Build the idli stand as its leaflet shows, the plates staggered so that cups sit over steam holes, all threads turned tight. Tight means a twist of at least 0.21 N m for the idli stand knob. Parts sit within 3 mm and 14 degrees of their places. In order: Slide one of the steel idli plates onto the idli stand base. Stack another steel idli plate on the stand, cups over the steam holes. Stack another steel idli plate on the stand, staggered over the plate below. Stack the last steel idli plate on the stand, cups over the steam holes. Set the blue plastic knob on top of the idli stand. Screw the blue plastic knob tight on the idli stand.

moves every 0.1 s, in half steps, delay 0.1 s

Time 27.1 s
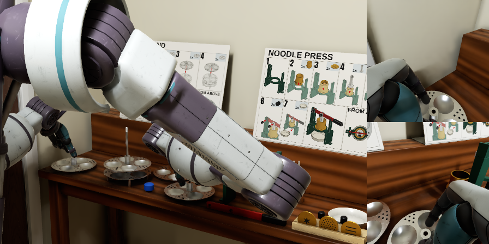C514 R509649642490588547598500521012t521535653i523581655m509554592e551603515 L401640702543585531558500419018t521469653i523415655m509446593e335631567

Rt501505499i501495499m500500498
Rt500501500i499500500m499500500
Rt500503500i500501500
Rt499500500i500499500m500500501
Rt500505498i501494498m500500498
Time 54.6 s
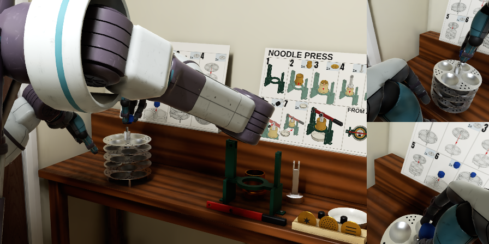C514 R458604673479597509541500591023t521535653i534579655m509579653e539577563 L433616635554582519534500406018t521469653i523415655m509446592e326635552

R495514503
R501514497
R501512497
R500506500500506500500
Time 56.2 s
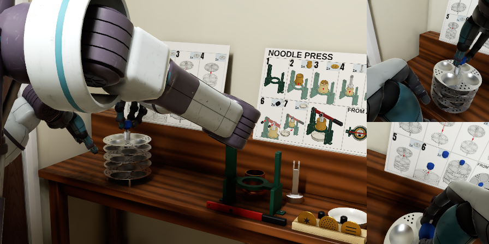C514 R457609674482597514563500578023t521535653i534579655m509579653e531581567 L433616635554582519534500406018t521469653i523415655m509446592e326635552

R500500500t503509498m500498500
R500500500500502500500
R500504500500510500500
R500508500500518500500
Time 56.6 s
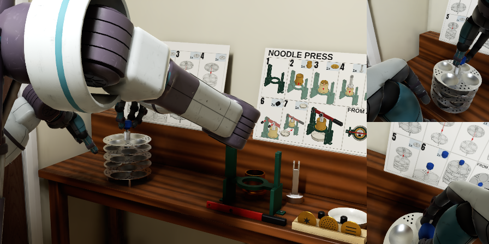C514 R457609674482597514563500577023t522535653i534579655m509579654e531581567 L433616635554582519534500406018t521469653i523415655m509446592e326635552

R497508499500520500500
R497506499500516500500t501507499i499495499m500499500
R497500499499510498500t500502500i500498500
R497496499498504497500t500499500i500501500m500501500
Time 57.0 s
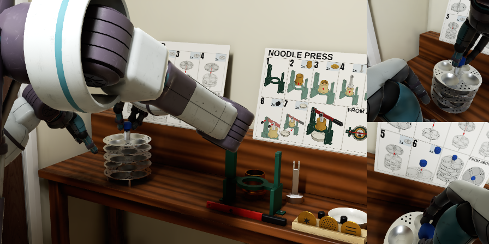C514 R457610674484597517572500569024t522535653i534579655m509579654e528583569 L433616635554582519534500406018t521469653i523415655m509446592e326635552

R496496500489500490500
R495496503482500483500t500499500m500501500
R493496504477500479500t500499500i500501500m500501500
R493498504478496480500t500497500i500503500m500503500e470462540
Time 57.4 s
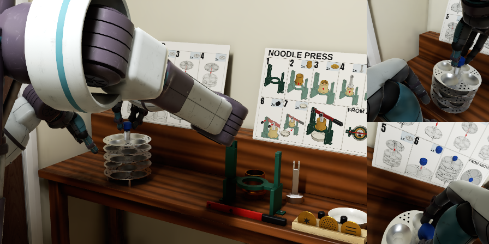C514 R456609674492599509573500568027t522533653i534581655m509581654e524580573 L433616635554582519534500406018t521469653i523415655m509446592e326635552

R497500502486476485500t500495500i500507499m500506500
R500500500496452493500t500496500i499506499m500506500
R503502498500424500500
R503498498501402502500t499499500i500501500e584480450
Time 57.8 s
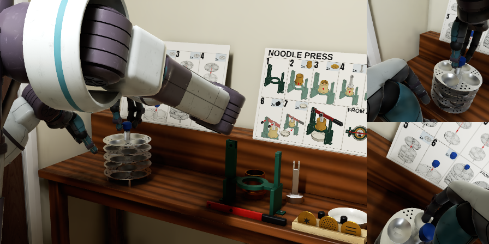C514 R456610674501600500556500583038t522529653i534587654m509587654e524575576 L432616635554582519534500406018t521469653i523415655m509446592e326634552

R503496498501392502500
R502498499502394503500e577458457
R500500500500400504500e570424473
R503498501500408504500e557392490
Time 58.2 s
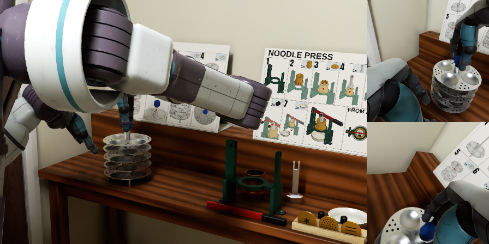C514 R456610674502600499486501599039t521529653i534588654m509588654e538569568 L433616634554582519534500406018t521469653i523415655m509446592e326635552

R503496501501416506500e539386502
R503498501500424507500e520406509
R504498502499430506500e501448513
R504498502499430503500
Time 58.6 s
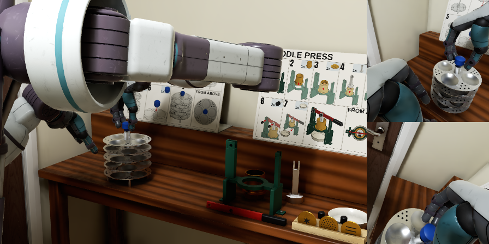C514 R456610674502600500434501575039t521529653i534588654m509588654e546548568 L433616634554582519534500406018t521469653i523415655m509446592e326634552

R503498501499428503500
R501500502499426503500
R499500503499422503500e447522540
R499500503498412501500
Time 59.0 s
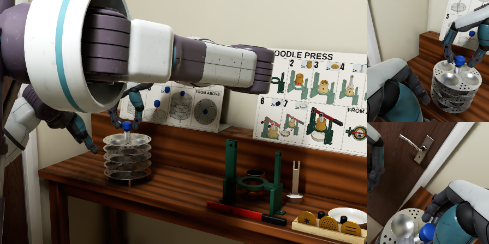C514 R457610674501600501406500534039t521529653i534588654m509588654e542549572 L433616634554582519534500406018t521469653i523415655m509446592e326635552

R499500503497402499500
R497502502497396499500e393494574
R497502502499394498500
R497498502499410498500
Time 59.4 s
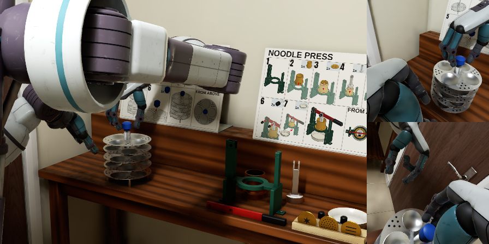C514 R457610674499600501406500466039t521529653i534588654m509588654e525551584 L433616635554582519534500406018t521469653i523415655m509446592e326635552

R498498501499430498500
R500500500498462497500
R501502497498484497500
hold
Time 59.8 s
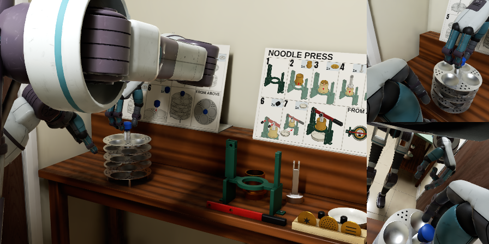C514 R456609675499600500427500431039t521529653i534588654m509588654e509549593 L433616635554582519534500406018t521469653i523415655m509446592e326635552

hold
hold
hold
R501498502500502500500t500503500i500498500m500497500
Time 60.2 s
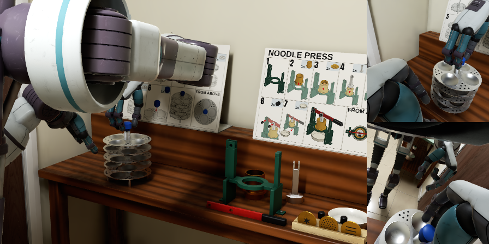C514 R456609674500600500428500431039t521529653i534588654m509588654e508548593 L433616635554582519534500406018t521469653i523415655m509446592e326635552

Rt500505500i500494500m500496500e502490499
R504498502500502500500i500496500m500496500
R501498502500502500500t500504500i500496500m500496500
R500504500500506500500t500504500i500496500m500496500
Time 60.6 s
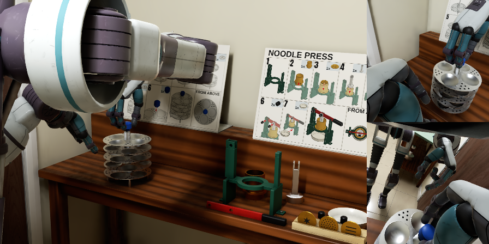C514 R457609675500600500427500431030t521533653i534583654m509584654e508547593 L433616635554582519534500406018t521469653i523415655m509446592e326634552

R500506500500512500500m500496500
R502504499500530500500t500504499i499499500m500499500
R500504500500550500500t501514496i499495498m499494497
R502504499500578500500t503523492i498490496m499489495e593520449
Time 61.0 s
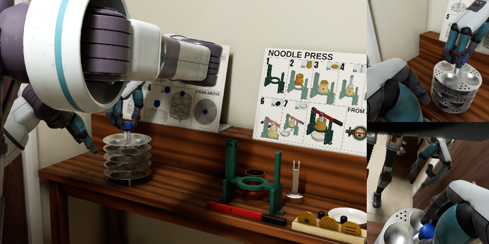C514 R457610675501600500418500443025t521535653i534580654m509581654e511548592 L433616635554582519534500406018t521469653i523415655m509446592e326634552

R501504497501600502500t503523493
R500502496501606502500t503523492i498490497e615510424
R500500496502600503500t503523492i498489497m500489496e599488432
R498502497502590503500e582472442
